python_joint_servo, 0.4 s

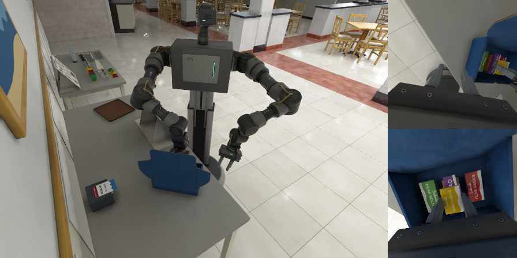R joints 80 4 -116 81 -60 -17 -8, 538 -63 866, 20 -1 -98, -7 -100 0, 41. L joints 80 36 -105 101 -52 -15 -33, 534 182 922, 19 -26 -95, -7 -96 26, 41. Torso joints 852. Base. Camera 1301 96 1764, -78 -8 -62, -12 99 3
right.servo_j([1.398, 0.075, -2.028, 1.420, -1.052, -0.302, -0.148])
right.gripper.move(0.041)
left.servo_j([1.388, 0.625, -1.826, 1.757, -0.902, -0.255, -0.574])
left.gripper.move(0.041)
torso.move(0.852)
base.move(0.000, 0.000, 0.000)

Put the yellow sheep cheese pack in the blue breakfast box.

right.servo_j([1.351, 0.065, -2.050, 1.359, -1.006, -0.322, -0.194])
right.gripper.move(0.052)
left.servo_j([1.387, 0.624, -1.826, 1.757, -0.901, -0.255, -0.574])
